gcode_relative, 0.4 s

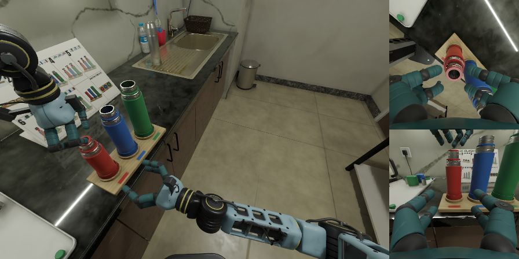R 340 153 937, 43 90 0, 90 -43 0, 69, tips 19 -42 131, 19 43 132, -19 42 131, -19 -43 132. L 399 288 1048, 0 0 -100, 94 34 0, 35, tips 19 26 110, 19 -26 110, -19 -26 110, -19 26 110. Base. Camera 132 -1 1367, 68 -2 -74, -3 -100 0

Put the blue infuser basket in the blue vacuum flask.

T1 G91 G1 X0.0 Y0.0 Z0.0 A0.0 B0.0 C0.0 S68.8
T2 G91 G1 X-26.8 Y78.2 Z-18.8 A-0.3 B-0.2 C7.2 S35.2
